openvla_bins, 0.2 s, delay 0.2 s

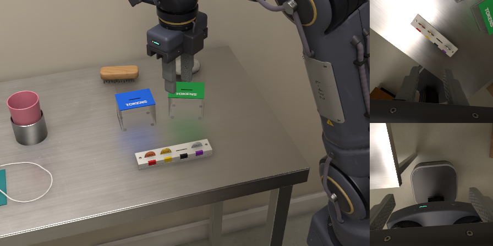R 372 -223 1012, 1 77 64, 96 -19 21, 110. L -11 -78 970, 1 77 64, 63 -50 59, 35. Camera 782, 0 -76 -64

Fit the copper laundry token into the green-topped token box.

128 128 128 128 128 128 255 117 141 142 127 96 99 56
